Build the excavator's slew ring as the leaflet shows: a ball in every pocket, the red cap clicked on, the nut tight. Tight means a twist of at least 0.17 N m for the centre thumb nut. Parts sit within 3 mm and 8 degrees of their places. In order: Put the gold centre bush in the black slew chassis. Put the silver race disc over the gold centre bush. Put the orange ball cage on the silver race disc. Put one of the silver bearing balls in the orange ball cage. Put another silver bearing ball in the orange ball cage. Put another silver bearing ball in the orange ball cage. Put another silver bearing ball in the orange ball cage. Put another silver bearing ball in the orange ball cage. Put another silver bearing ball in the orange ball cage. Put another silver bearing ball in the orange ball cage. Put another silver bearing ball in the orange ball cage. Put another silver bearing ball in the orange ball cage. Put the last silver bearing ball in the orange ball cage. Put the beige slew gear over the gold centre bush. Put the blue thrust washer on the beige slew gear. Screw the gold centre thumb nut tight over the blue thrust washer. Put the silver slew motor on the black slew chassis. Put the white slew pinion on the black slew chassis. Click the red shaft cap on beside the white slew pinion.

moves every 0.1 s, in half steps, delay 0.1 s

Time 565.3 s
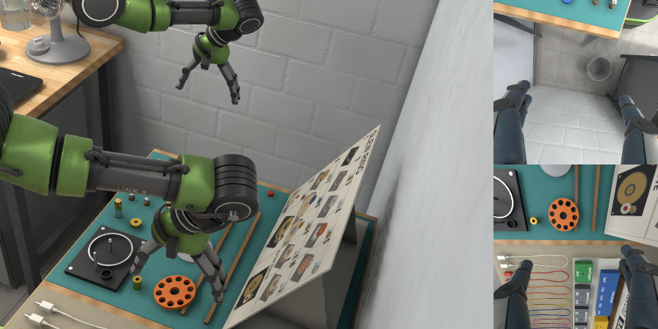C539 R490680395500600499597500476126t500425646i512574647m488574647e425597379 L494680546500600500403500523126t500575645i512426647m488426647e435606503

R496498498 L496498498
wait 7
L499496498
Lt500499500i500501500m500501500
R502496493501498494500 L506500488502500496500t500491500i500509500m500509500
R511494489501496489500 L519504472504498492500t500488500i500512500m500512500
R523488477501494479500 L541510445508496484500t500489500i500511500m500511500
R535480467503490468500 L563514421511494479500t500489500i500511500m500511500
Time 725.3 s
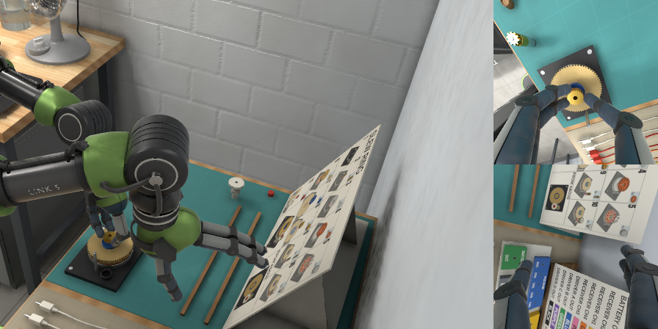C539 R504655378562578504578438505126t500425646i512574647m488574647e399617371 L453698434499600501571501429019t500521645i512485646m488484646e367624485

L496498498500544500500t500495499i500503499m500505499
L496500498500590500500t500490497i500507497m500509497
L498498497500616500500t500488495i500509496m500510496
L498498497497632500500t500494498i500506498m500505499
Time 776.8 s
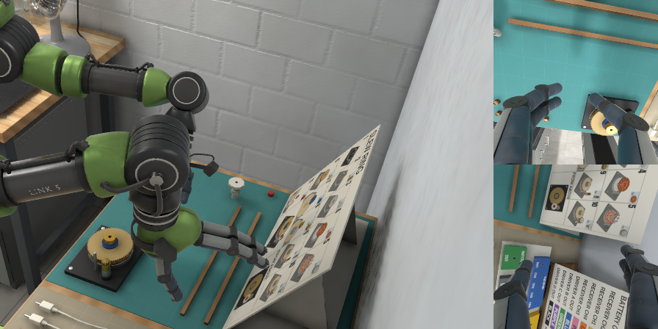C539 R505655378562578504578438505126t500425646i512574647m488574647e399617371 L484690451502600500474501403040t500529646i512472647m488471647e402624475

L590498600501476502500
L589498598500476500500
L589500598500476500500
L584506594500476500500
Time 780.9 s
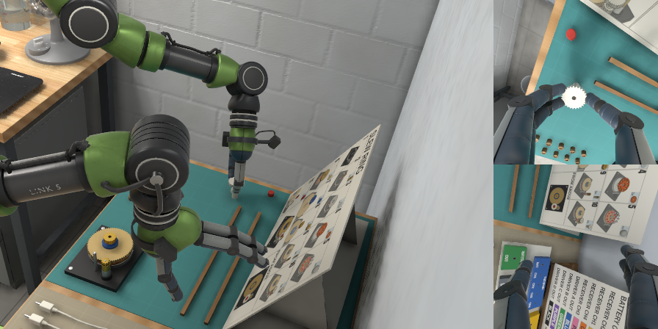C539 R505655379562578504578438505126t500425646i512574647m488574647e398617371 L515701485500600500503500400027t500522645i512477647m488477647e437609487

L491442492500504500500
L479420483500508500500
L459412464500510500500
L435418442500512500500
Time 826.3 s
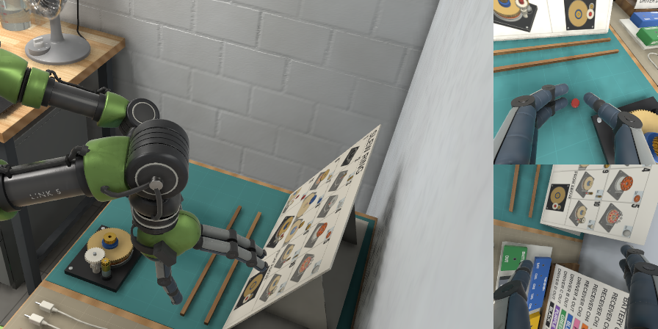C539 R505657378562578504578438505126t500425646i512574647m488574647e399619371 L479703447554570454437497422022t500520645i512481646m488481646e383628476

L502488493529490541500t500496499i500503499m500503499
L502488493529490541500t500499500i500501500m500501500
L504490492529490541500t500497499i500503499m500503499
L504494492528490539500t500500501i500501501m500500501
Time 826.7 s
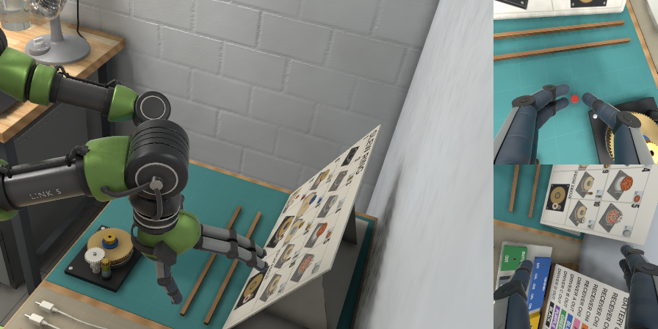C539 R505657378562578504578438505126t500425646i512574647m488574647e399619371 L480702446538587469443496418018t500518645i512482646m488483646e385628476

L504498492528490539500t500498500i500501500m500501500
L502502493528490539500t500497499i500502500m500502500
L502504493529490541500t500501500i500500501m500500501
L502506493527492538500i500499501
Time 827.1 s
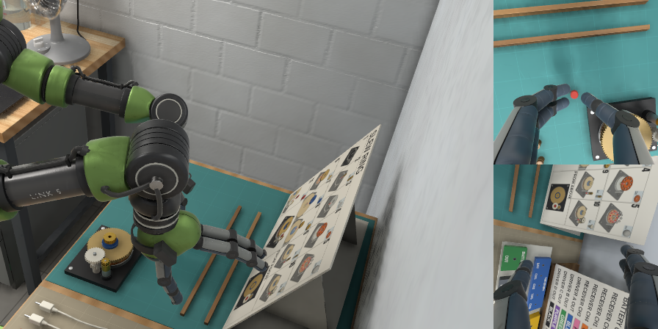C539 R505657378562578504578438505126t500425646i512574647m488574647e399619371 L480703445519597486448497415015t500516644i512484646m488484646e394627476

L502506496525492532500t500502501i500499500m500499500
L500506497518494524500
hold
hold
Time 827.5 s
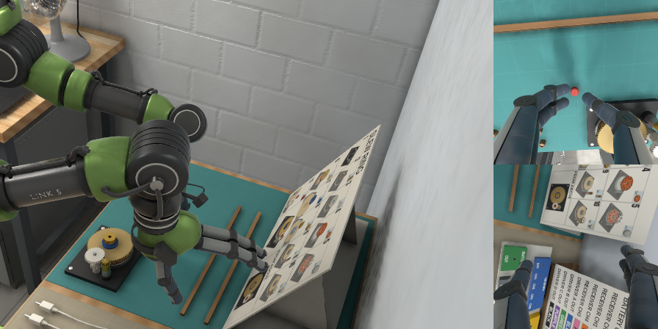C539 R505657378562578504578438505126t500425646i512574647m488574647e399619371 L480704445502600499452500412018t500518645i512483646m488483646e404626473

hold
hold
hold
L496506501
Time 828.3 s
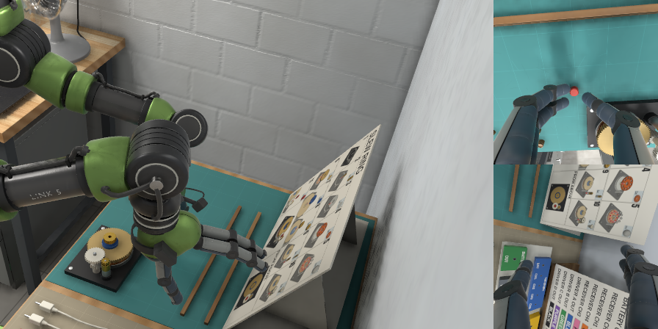C539 R505657378562578504578438505126t500425646i512574647m488574647e399619371 L479707445500600500452500412018t500518645i512483646m488483646e405625473

L497518500
hold
hold
hold
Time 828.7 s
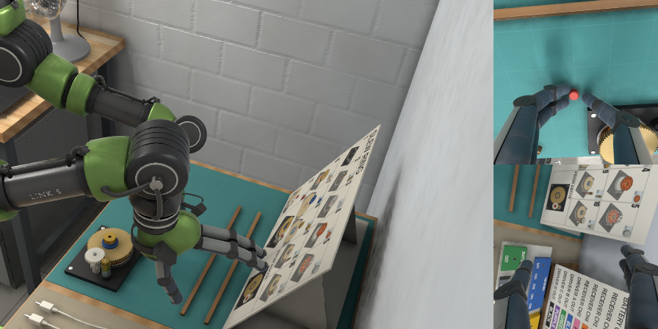C539 R505657378562578504578438505126t500425646i512574647m488574647e399619371 L479710445500600500452500412018t500518645i512483646m488483646e406625473

Lt500496500i500503500m500503500
Lt500495500i500504500m500504500
L498500501498500501500i500504500m500504500
Lt500495500i500504500m500504500
Lt500495500i500504500m500504500
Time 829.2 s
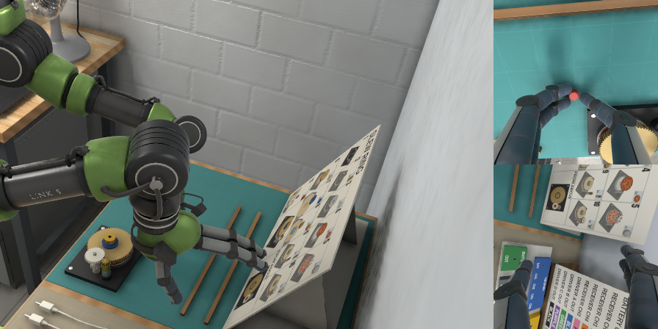C539 R505657378562578504578438505126t500425646i512574647m488574647e399619371 L479710445500600500452500412010t500514645i512486646m488486646e406625473

L499498498t500495500i500504500m500504500
Lt500499500i500501500m500500501
Lt500497498i500502499m500502499
Lt500495497i500504498m500504498
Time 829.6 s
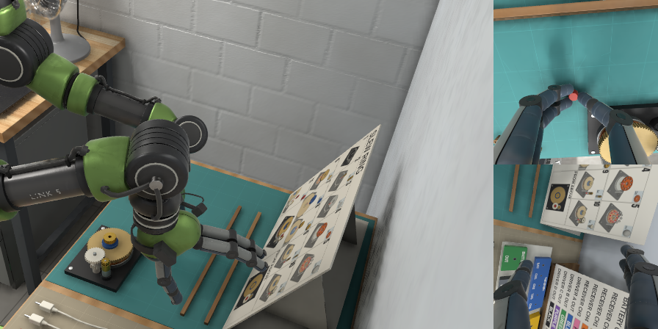C539 R504657378562578504578438505126t500425646i512574647m488574647e399619371 L479710445500600499452499412006t500511646i512488647m488488647e407625473

Lt500494498i500505498m500505498
L497496500
L497488500
L497474500
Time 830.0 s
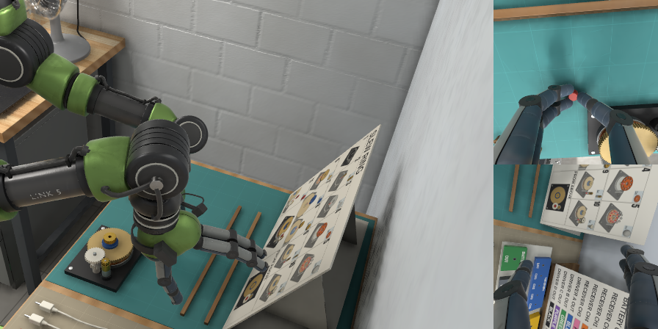C539 R505657378562578504578438505126t500425646i512574647m488574647e399619371 L479710445500600499452499412004t500510645i512489646m488489647e407625473

L495450496
L487428493
L470412478
L449410464
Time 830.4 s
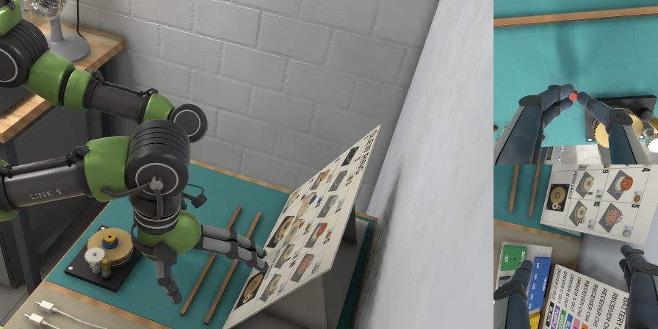C539 R505657378562578504578438505126t500425646i512574647m488574647e399619371 L478701444500600499452499412004t500510646i512489646m488489647e404626473

L426428444
L409450432
L399474422
L396490421
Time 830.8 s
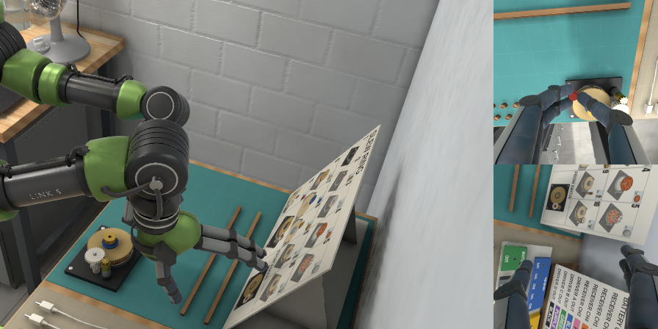C539 R504657378562578504578438505126t500425646i512574647m488574647e399619371 L467690436500600500452500412004t500510646i512489646m488489647e394627474

L402502427
L414508435
L438512452
L458514469
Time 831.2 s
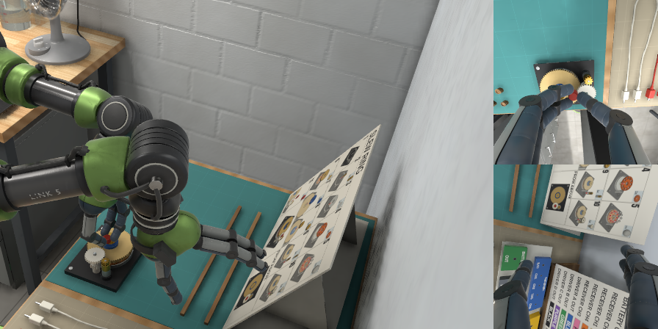C539 R504657378562578504578438505126t500425646i512574647m488574647e399619371 L452690424500600500452500412004t500510646i512489646m488489647e383628477

L476512486
hold
hold
hold
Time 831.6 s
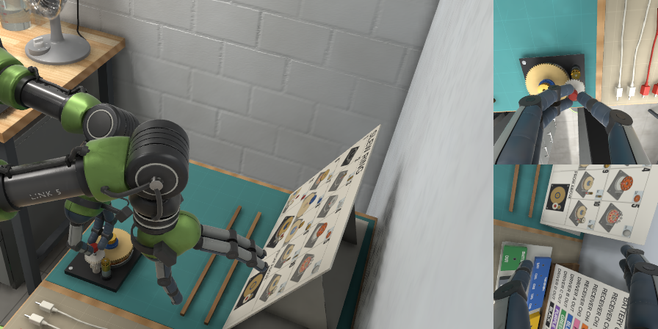C539 R505657378562578504578438505126t500425646i512574647m488574647e399619371 L448692421500600500452500412004t500510646i512489646m488489647e381628478

hold
L499500498
L500504497498500501500
L499506496
L500508497
hold
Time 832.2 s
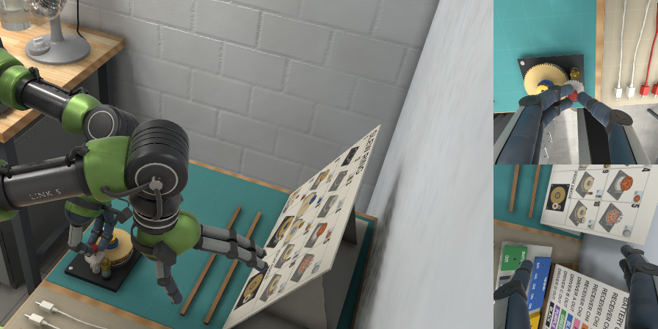C539 R505657378562578504578438505126t500425646i512574647m488574647e399619371 L448693421499600499452499412004t500510646i512489646m488489647e382628478

L500504500
hold
L497502500
hold
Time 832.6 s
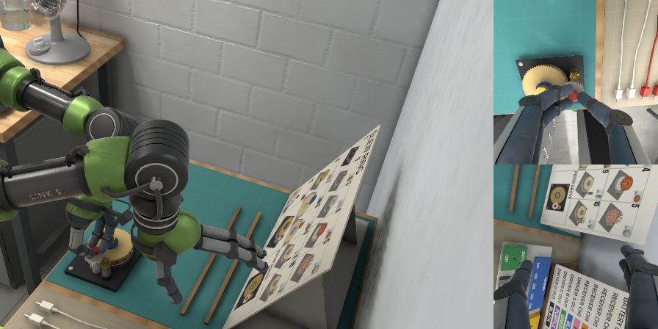C539 R505657378562578504578438505126t500425646i512574647m488574647e399619371 L448694420499600499452498412004t500510646i512489646m488489647e382628478

hold
hold
hold
L498502501
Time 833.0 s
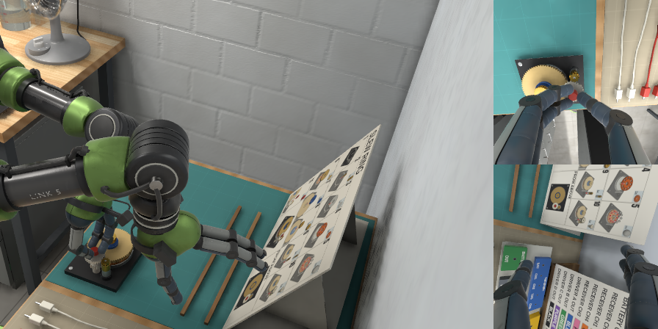C539 R505657378562578504578438505126t500425646i512574647m488574647e399619371 L448694420499600499452498412004t500510646i512489646m488489647e382628478

L498506501
hold
L497504500
hold
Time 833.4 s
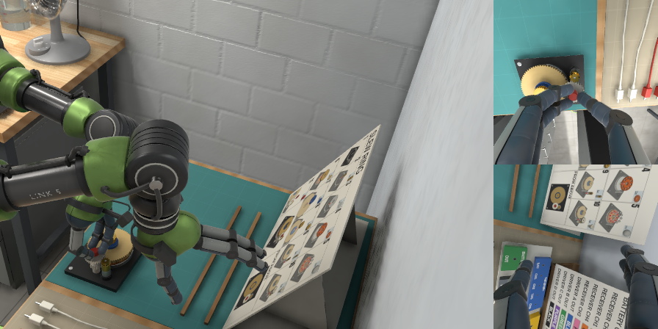C539 R505657378562578504578438505126t500425646i512574647m488574647e399619371 L448695420499600499452498412004t500510646i512489646m488489647e382628478

hold
hold
Lt500496498i500503499m500503499
Lt500499500i500501500m500501500
Lt500501500i500499500m500499500
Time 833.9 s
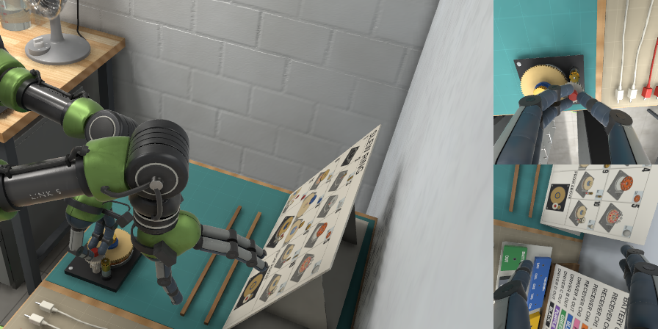C539 R505657378562578504578438505126t500425646i512574647m488574647e399619371 L448695420499600499452498412004t500510645i512489646m488489647e382628478

Lt500502500i500498500m500498500
Lt500503500i500498500m500498500
Lt500502500
Li500499500m500499500
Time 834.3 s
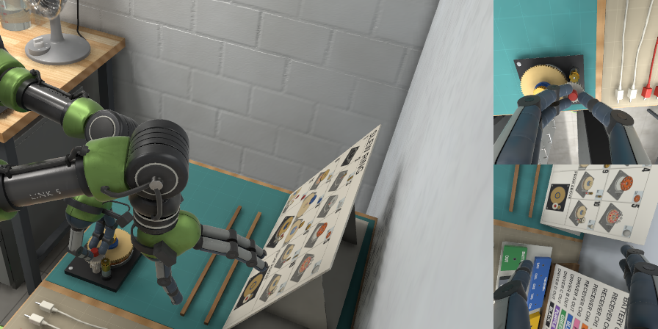C539 R505657378562578504578438505126t500425646i512574647m488574647e399619371 L448695420499600499452498412008t500512646i512487647m488487647e382628478

L498496501502500499500i500499500m500499500
L498490504503500498500t500496500i500500499m500501500
Lt500494500i500501500m500501500
Li500501500
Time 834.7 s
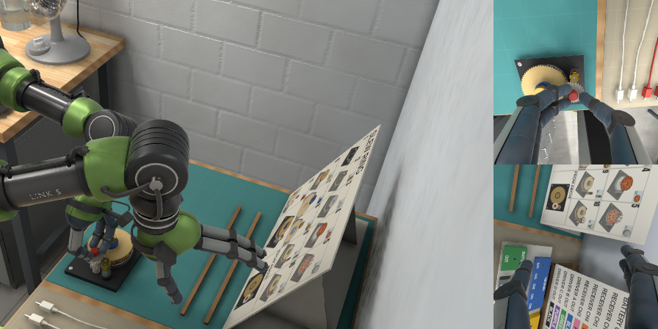C539 R505657378562578504578438505126t500425646i512574647m488574647e399619371 L448695421499600499452499412010t500513646i512486647m488486647e382628478

Lt500498499m500502499
Lt500495497i500503499m500504499
hold
Lt500494498i500504499m500504499
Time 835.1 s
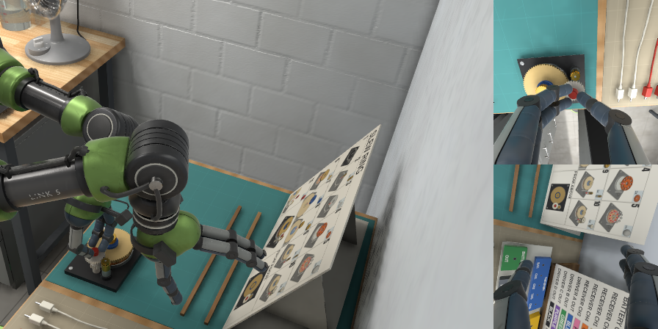C539 R504657378562578504578438505126t500425646i512574647m488574647e399619371 L448694421500600500452500412005t500510646i512487646m488488646e381628478

Lt500495498m500503499
hold
hold
hold
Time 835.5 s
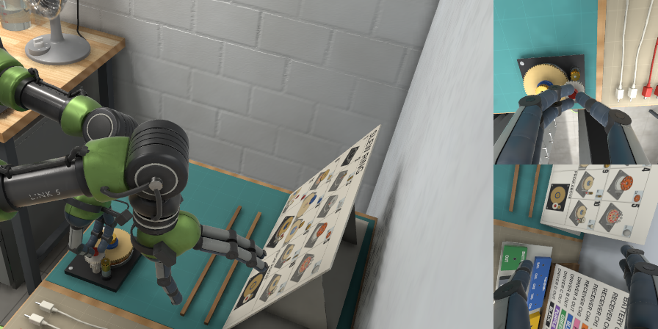C539 R504657378562578504578438505126t500425646i512574647m488574647e399619371 L448694421500600500452500412001t500508645i512489646m488491646e381628478

L498502501
L498506501
L498508501
L498510501
L498510501
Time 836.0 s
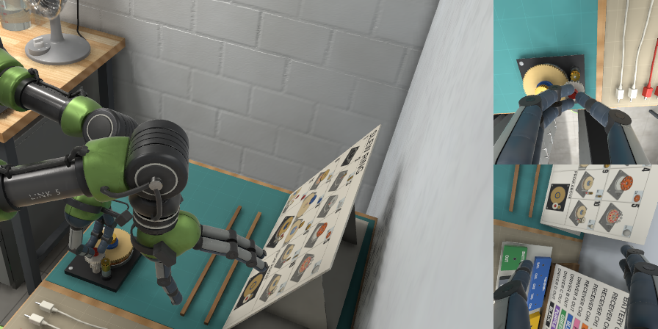C539 R504657378562578504578438505126t500425646i512574647m488574647e399619371 L448694421500600500452500412001t500508645i512489646m488491645e382628478

L498508501
L498504501
L500498503
L500494503
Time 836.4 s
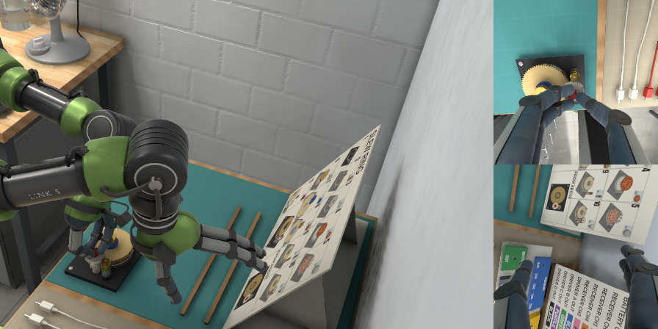C539 R504657378562578504578438505126t500425646i512574647m488574647e399619371 L448695421500600500452500412000t500508645i512490645m488492645e382628478

L500490503
Lm500501500
L498494501
Li500501500m500501500
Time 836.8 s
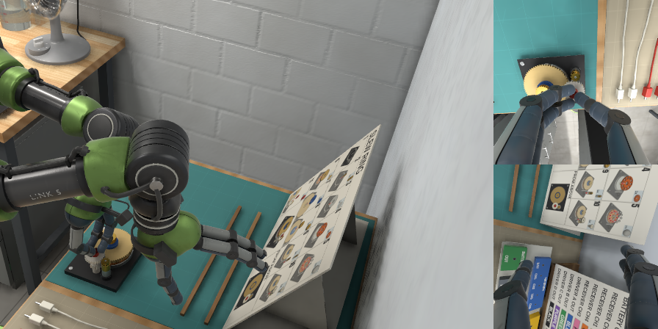C539 R505657378562578505578438505126t500425646i512574647m488574647e399619371 L448694421500600500452500412000t500506644i512491645m488492645e382628478

Lt500498500m500501500
hold
Lt500499500
hold
hold
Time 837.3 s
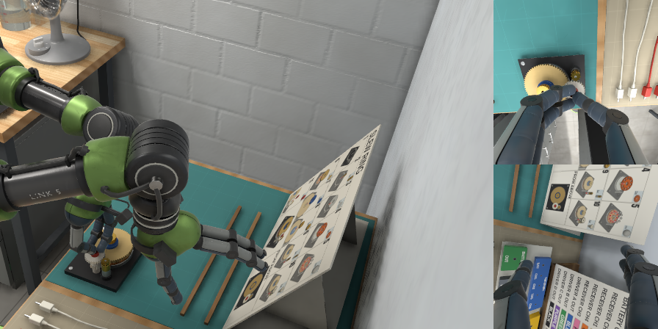C539 R505657378562578504578438505126t500425646i512574647m488574647e399619371 L448693421500600500452500412000t500504644i512491645m488493645e382628478

hold
L497502500
L497506500
L497508500
L498512501
L498514501
L498516501t500499499i500502499m500502499
Lt500498499m500503499
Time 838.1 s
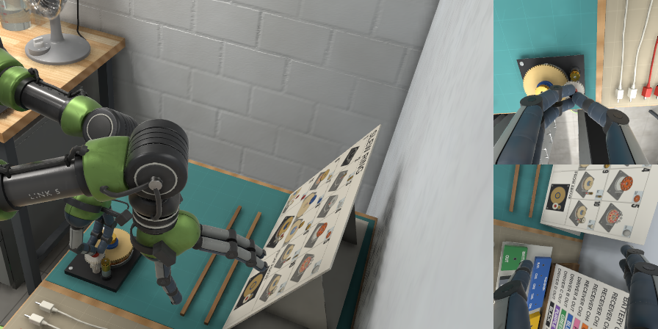C539 R504657378562578504578438505126t500425646i512574647m488574647e399619371 L448694421500600500452500412000t500504643i512491646m488492646e382628478

hold
L500510503t500497499i500504498m500505498
L500506503
L498502501t500495499i500506498m500506498
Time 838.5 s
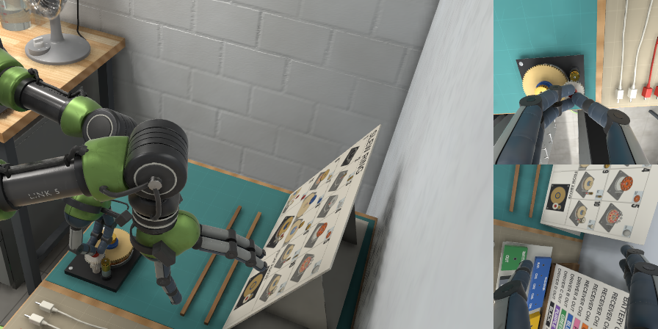C539 R504657378562578504578438505126t500425646i512574647m488574647e399619371 L448694420500600500452500412000t500503642i512490646m488492646e382628478

L498500501
L498496501t500493497i500507497m500507497
L500494503
hold
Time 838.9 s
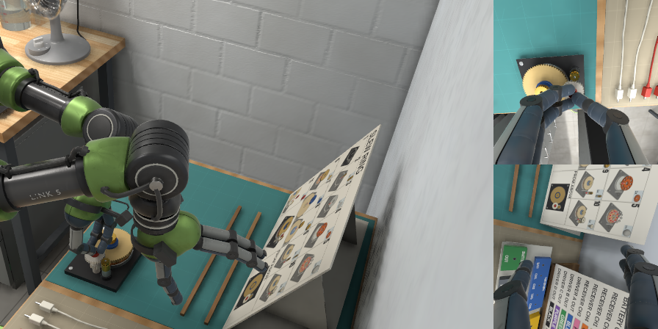C539 R505657378562578504578438505126t500425646i512574647m488574647e399619371 L448694420500600500452500412000t500503643i512490646m488492646e382628478

hold
L498496501
hold
hold
L498498501
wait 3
Lm500507497
Lt500497498i500504498m500504498
Lt500505501i500499500m500498500
Lt500512503i500494501m500493501
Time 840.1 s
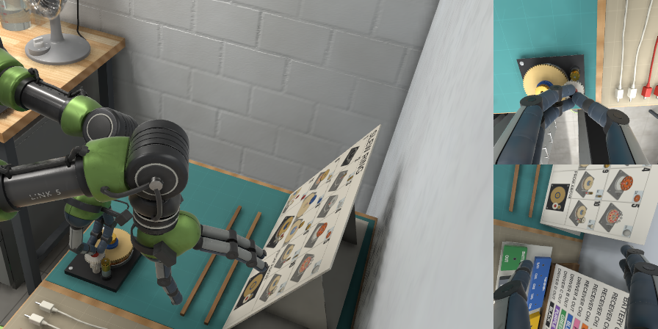C539 R505657378562578504578438505126t500425646i512574647m488574647e399619371 L448694421500600500452500412000t500504643i512491646m488492646e381628478

Lt500513503i500493501m500491501
L497500500m500493501
Lm500497500
Lt500501500i500499500
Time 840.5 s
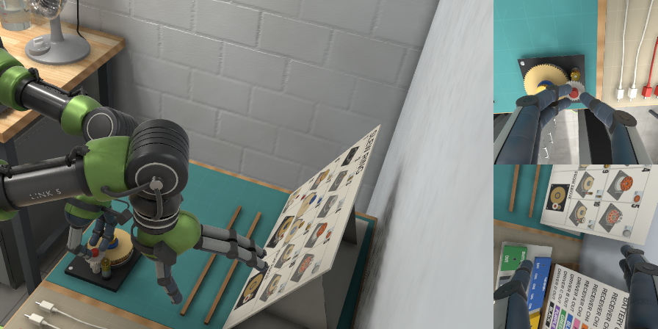C539 R505657378562578504578438505126t500425646i512574647m488574647e399619371 L448694421500600500452500412013t500516646i512485646m488485646e381628478

L497498500
L497484502
L495468506t500503500i500497500m500496500
L491448527499500496500t500512500i500488500m500488500
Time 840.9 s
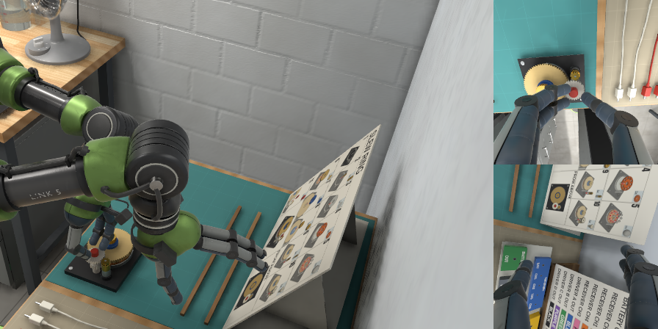C539 R505657378562578504578438505126t500425646i512574647m488574647e399619371 L448693421500600500452500412015t500517646i512484646m488484646e381628478

L482438552497500490500t500514500i500486500m500486500
L471436583497500487500
L464442604498500484500m500494500
L463450612498500484500i500497500
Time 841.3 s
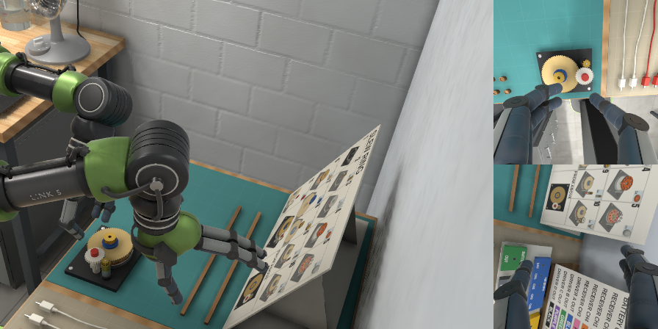C539 R505657378562578505578438505126t500425646i512574647m488574647e399619371 L446683429505600499452501412041t500530646i512471647m488471646e374627481

L465456608498500484500t500501500
L472466588497500487500
L478476563
L487486535
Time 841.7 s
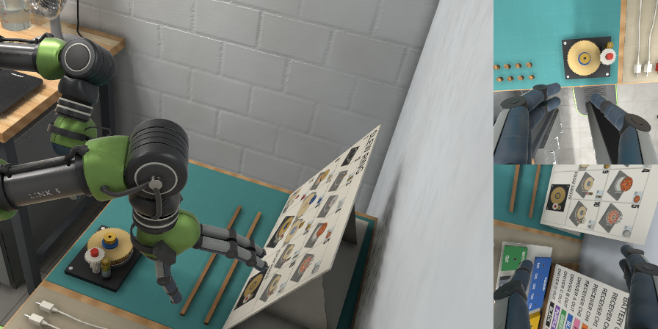C539 R504657379562578504578438505126t500425646i512574647m488574647e399619371 L440676446513599496452503412044t500531646i512470647m488470646e358624483

hold
L498496507502500499500
hold
hold
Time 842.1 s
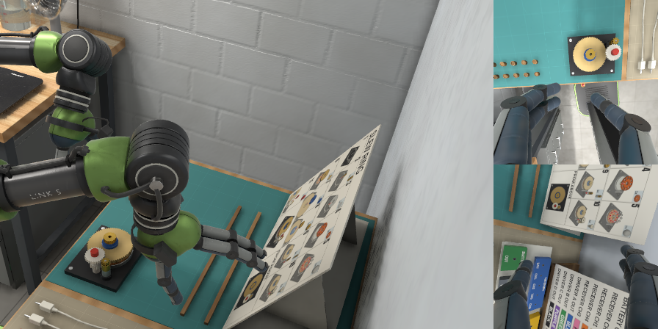C539 R505657378562578504578438505126t500425646i512574647m488574647e399619371 L440675449514599496452504412044t500531646i512470646m488470646e355623481

hold
L497500500
hold
hold
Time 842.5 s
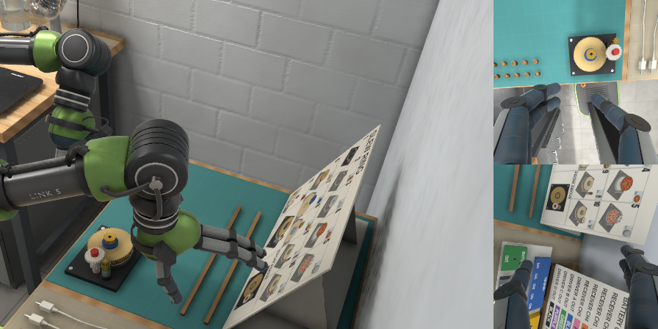C539 R504657378562578504578438505126t500425646i512574647m488574647e399619371 L440675449515599497453504412044t500531646i512470646m488470646e355623481

hold
hold
hold
hold
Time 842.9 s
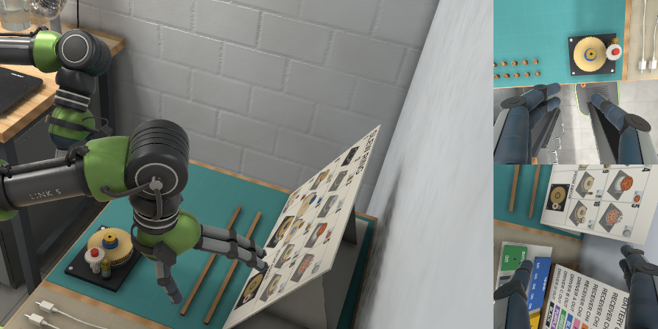C539 R505657378562578504578438505126t500425646i512574647m488574647e399619371 L440675449515599497453504412044t500531646i512470646m488470646e355623481

done
